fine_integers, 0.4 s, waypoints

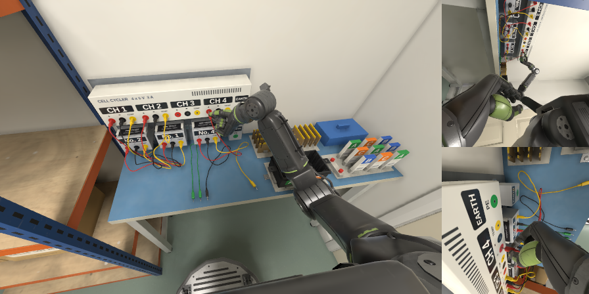R 585 -54 222, 64 75 -17, 0 -22 -98, 0, tips 15 37 124, 16 57 126, 7 45 62, -10 43 56, -22 42 51. L 70 213 48, -6 -75 66, -96 22 15, 10, tips 15 -34 125, 21 -59 126, 4 -59 126, -13 -60 122, -28 -62 109. Base. Head -9 49. Camera 97 -11 610, 65 -10 -75, -15 -99 0
58537,-5405,22178,-17095,4954,-6166,0,1526,3695,12406,1602,5746,12617,666,4486,6234,-980,4272,5587,-2191,4152,5086,7001,21266,4750,6759,-5976,12016,998,1505,-3414,12458,2101,-5894,12556,411,-5931,12563,-1252,-6026,12184,-2763,-6178,10941,0,0,0,-1492,8485

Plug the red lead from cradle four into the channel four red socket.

59286,-5366,22448,-17353,5900,-5582,0,1932,6410,11203,2102,2947,11217,649,4491,6305,-996,4217,5608,-2155,4153,5082,7016,21270,4741,6759,-5963,12012,982,1516,-3416,12461,2099,-5891,12557,413,-5925,12565,-1254,-6020,12187,-2752,-6138,10944,5,1,1,-1488,8485
